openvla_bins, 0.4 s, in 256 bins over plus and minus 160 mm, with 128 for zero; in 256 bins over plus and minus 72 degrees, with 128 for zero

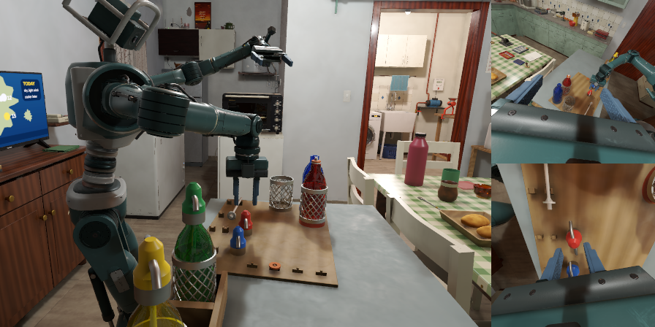R 0 102 923, -3 97 24, 100 1 9, 40. L 110 -373 1229, 29 57 -77, -95 5 -32, 110. Base. Camera 421, 2 -97 -23

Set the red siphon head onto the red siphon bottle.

128 133 129 128 129 128 92 128 128 128 128 128 128 255 128 128 128
